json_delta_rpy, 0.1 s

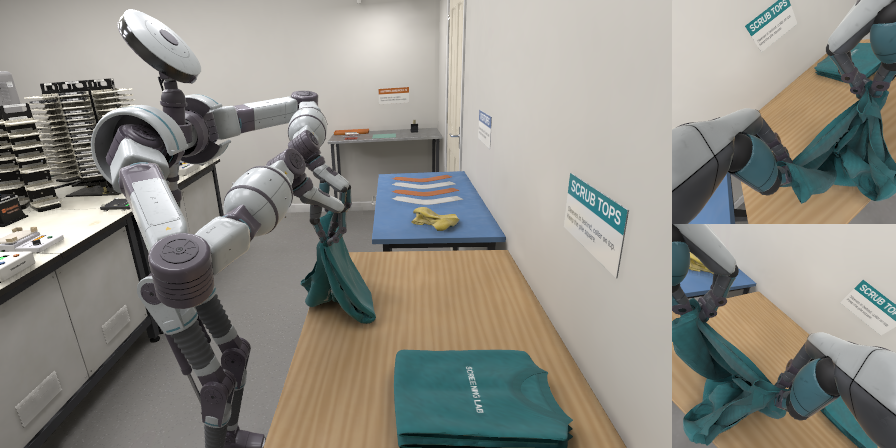R 500 -117 272, -6 -1 -100, 97 21 -6, 0, tips 22 45 153, 31 64 155, 6 62 153. L 496 96 274, -6 1 -100, -98 21 6, 0, tips 22 -46 153, 29 -66 155, 6 -63 153. Base. Camera 695 -1318 763, -13 93 -35, 99 11 -7

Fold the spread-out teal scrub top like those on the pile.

{"right": {"position": {"x": -3.4, "y": -0.1, "z": 11.1}, "rotation": {"roll": 0.2, "pitch": 1.2, "yaw": 0.0}}, "left": {"position": {"x": -2.6, "y": 0.0, "z": 11.2}, "rotation": {"roll": 0.3, "pitch": 0.5, "yaw": 0.0}}}
